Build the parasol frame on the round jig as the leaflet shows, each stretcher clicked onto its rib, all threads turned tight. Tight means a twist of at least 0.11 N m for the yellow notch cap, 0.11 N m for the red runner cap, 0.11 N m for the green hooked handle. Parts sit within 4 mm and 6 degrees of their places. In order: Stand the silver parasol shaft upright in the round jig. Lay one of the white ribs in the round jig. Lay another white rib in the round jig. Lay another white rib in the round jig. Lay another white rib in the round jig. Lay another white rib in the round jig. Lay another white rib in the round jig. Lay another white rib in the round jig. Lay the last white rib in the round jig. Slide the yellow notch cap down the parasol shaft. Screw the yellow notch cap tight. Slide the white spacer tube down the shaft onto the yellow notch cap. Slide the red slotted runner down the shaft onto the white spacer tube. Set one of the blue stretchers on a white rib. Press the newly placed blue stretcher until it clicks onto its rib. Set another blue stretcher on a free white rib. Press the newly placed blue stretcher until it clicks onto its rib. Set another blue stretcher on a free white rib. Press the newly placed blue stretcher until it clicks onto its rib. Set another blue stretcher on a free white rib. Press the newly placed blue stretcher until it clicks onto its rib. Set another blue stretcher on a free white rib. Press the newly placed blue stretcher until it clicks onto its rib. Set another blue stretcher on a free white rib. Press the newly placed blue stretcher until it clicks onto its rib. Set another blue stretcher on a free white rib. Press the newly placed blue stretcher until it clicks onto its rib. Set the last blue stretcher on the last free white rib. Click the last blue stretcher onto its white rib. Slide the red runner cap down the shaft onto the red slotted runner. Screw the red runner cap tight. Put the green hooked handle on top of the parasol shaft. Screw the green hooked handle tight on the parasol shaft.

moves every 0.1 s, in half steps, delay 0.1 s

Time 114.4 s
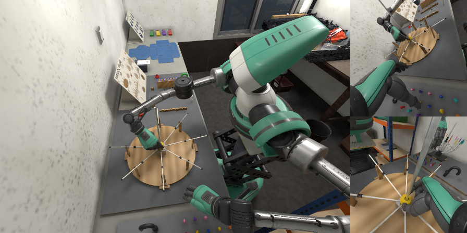C547 R476682373535591523557499418014t515526624i515565625m507544563r490542556l478541551e509634429 L523664297500600500568500427096t515512623i521394624m504394625r488393622l472396602e620610273

R498502505500542500500
R497502508498566501500
R497502508498584501500e497506653
R497502510500596500500
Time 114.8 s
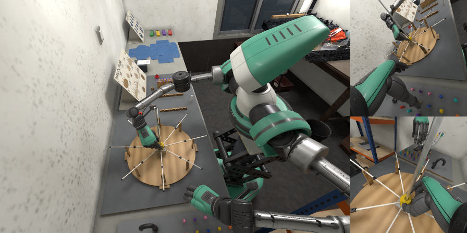C547 R476682373540591510525500403014t515526624i515565625m507544563r490542556l478541551e506636445 L523664297500600500568500427096t515512623i521394624m504394625r488393622l472396602e620610273

R498502511499602498500
R500502511497596499500e530472617
R502502510498586501500e527444586
R503502507500580500500e522430556
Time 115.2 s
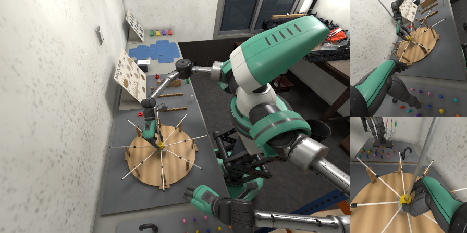C547 R476682374538591481457499410014t515526624i515565625m507544563r490542556l478541551e510633474 L523664297500600500568500427096t515512623i521394624m504394625r488393622l472396602e620610273

R503502507500570500500
R505502507500562500500e512454519
R507502506499558498500e508490514
R508502503499564498500e504524511
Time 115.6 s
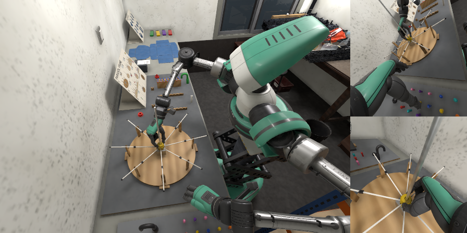C547 R476682374524591465419499442014t515526624i515565625m507544563r490542556l478541551e514621482 L523664297500600500568500427096t515512623i521394624m504394625r488393622l472396602e620610273

R508502503502574499500
R508502503500584500500
R507502502500594500500e474518444
R508502499500602500500
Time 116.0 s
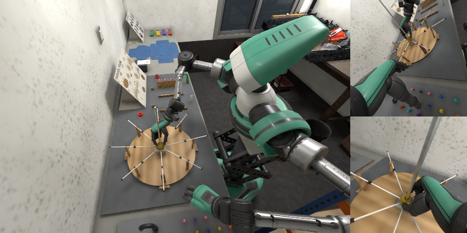C547 R477682374502590457400499493014t515527624i515566625m507544563r490542556l478541551e513625482 L523664297500600500568500427096t515512623i521394624m504394625r488393622l472396602e620610273

R508502499500604500500e465514391
R507502497502598499500e471514385
R506500498502578499500e483516399
R506500498502556499500t501509498i501491498r500501500l500501500
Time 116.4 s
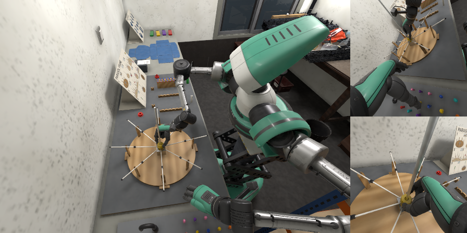C547 R477682374473590465420499560014t514526624i515566625m507544563r490542556l478541551e507628462 L523664297500600500568500427096t515512623i521394624m504394625r488393622l472396602e620610273

R504500500502528499500t500502500i500498500r500501500l500501500
Rt500499500i500501500r500499500l500499500
R501500502501502497500t500499500i500501500r500499500l500499500
Rt500498500i500502500
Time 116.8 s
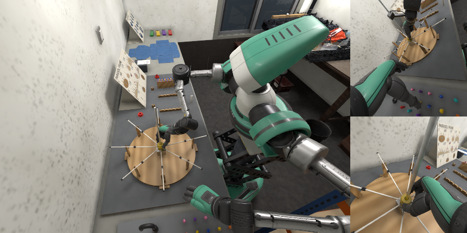C547 R477682374467590471432499573016t514525624i515567626m507544563r490542556l478541551e506630453 L523664297500600500568500427096t515512623i521394624m504394625r488393622l472396602e620610273

Rt500498500i500502500
Rt500498500i500502500
Ri500502500m500500502r500500502l501500501
R500500500t501500500m500500506r500499504l501500503
Rm500499507r499501505l500499503
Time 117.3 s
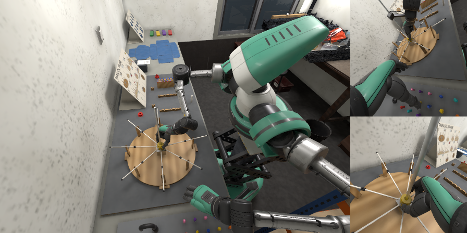C547 R477683375468590471432499574020t514522624i515570626m507544564r490541557l478541552e506630453 L523664297500600500568500427096t515512623i521394624m504394625r488393622l472396602e620610273

Rm499499507r500499506l500499506
Rm499500505l500499504
Rm500500502r500498503l501499504
Rm500501502r500500502l501500502
